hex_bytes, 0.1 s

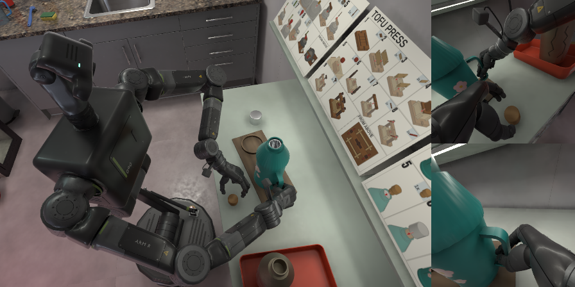R 190 954 453, -12 71 70, 98 0 17, 0, tips 14 40 124, 24 47 125, 6 49 125, -10 41 61, -21 40 55. L 7 950 428, -4 94 -34, -99 0 13, 60, tips 15 -9 124, 24 -85 125, 7 -84 125, -10 -40 66, -21 -39 59. Base. Camera 1849, -5 82 58, 100 7 0

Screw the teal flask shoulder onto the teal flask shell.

800800800800800800FFF8008008008008008008008008008008008008008008008008008678008008005F6800800800800800800800800800800800800800800800800800800
